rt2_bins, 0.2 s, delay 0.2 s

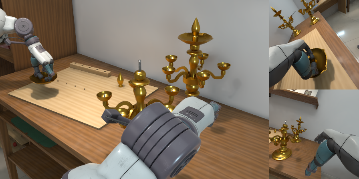R 603 -497 278, 29 43 -86, 88 23 41, 119, tips 21 -14 152, 30 130 154, 6 130 155. L 550 460 84, -1 3 -100, -46 89 3, 6, tips 24 -39 133, 26 -77 136, 9 -55 79. Base. Camera 236 -939 664, 44 79 -42, 87 -50 -3

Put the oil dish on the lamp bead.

0 128 128 128 128 128 128 0 128 128 128 128 128 128 128 128 128 136 93 144 128 127 123 255 128 128 128 128 128 128 128 128 128 128 128 128
